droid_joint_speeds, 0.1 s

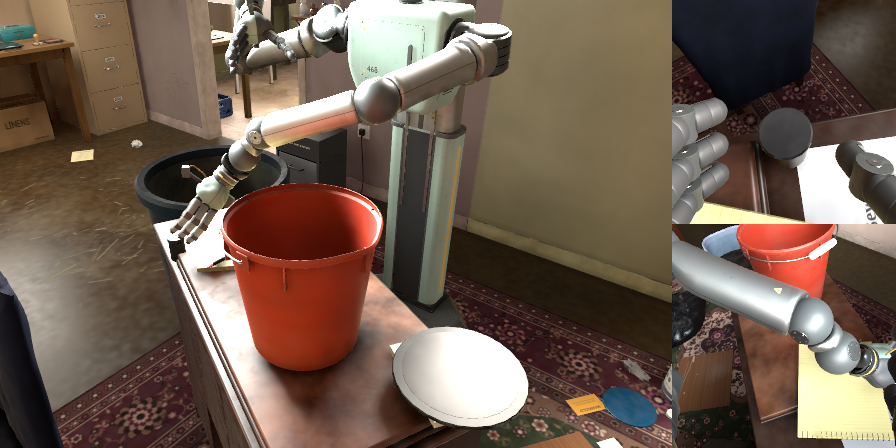R joints 31 63 27 144 -84 24 -159, 409 -204 419, 50 71 -50, 79 -61 -8, 126, tips 0 -75 145, 23 74 147, 0 74 147, -23 74 147. L joints 80 -10 -109 57 -32 -26 -159, 690 -222 58, 61 -36 -70, -59 -80 -10, 68, tips 0 42 145, 23 -43 147, 0 -43 147, -23 -43 147. Torso joints 704. Camera 1313 753 697, -68 -54 -50, -63 78 1

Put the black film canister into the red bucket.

[0.00, 0.00, 0.01, 0.00, 0.00, 0.00, 0.00, 0.00, 0.000, 0.000, 0.000, 0.000, 0.000, 0.000, 0.000, 0.000, 0.000, 0.000, 0.000, 0.000, -0.04, -0.36, -0.41, -0.66, 0.14, 0.53, 0.07, 0.48, 0.000, -0.034, -0.001, 0.000, 0.017, 0.000, 0.000, 0.017, 0.000, 0.000, 0.017, 0.000, -0.001]
